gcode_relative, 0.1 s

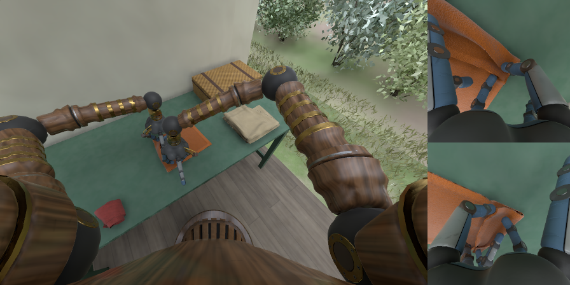R 466 212 832, -6 15 -99, -38 91 16, 27, tips 0 -24 179, 143 0 160, 0 23 179, -140 0 163. L 616 329 831, -6 15 -99, -38 91 16, 22, tips 0 21 178, 139 0 164, 0 -20 178, -139 0 164. Base. Head 0 56. Camera 108 3 1553, 55 0 -83, 1 -100 0

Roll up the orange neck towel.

T1 G91 G1 X0.4 Y-0.3 Z6.1 A-1.8 B-0.7 C0.0 S27.6
T2 G91 G1 X0.3 Y-0.3 Z6.6 A-1.8 B-0.6 C0.0 S23.0
T2 M100 (middle) 0.0 -0.9 1.0
T2 M100 (ring) -1.1 0.0 -0.4
